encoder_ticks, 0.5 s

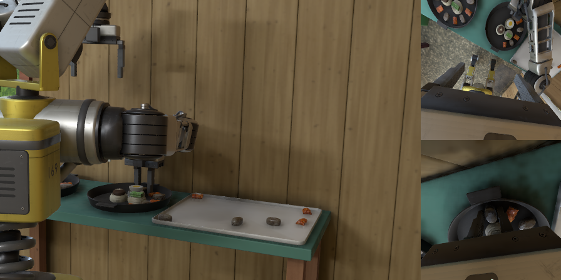R joints 82 10 -80 43 -102 90 -132, 598 -120 19, 0 0 -100, -29 -96 0, 29. L joints 132 0 -92 57 128 -110 64, 402 -31 372, 0 0 -100, 0 -100 0, 110. Torso joints 337. Base. Camera -944 -415 422, 99 6 -16, 7 -100 3
2979,2164,1138,2534,890,3073,551,29,3554,2046,1003,2701,3507,797,2775,110,337,0,0,2048

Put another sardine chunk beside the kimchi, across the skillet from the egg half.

3016,2225,1152,2638,911,3129,597,33,3554,2046,1003,2700,3507,797,2775,110,337,0,0,2048
